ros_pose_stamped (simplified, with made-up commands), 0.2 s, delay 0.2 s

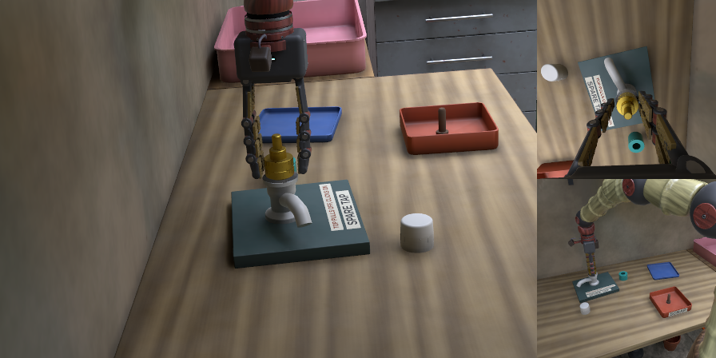R 689 462 108, 1 1 -100, 99 17 1, 49. Camera 341 1535 559, 30 -87 -39, -95 -29 -9
pose: {position: {x: 0.6892, y: 0.4618, z: 0.1077}, orientation: {x: -0.644, y: -0.765, z: -0.008, w: 0.000}}
gripper: {position: 0.0493}

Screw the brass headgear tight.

pose: {position: {x: 0.6896, y: 0.4613, z: 0.1076}, orientation: {x: -0.246, y: -0.969, z: -0.005, w: -0.004}}
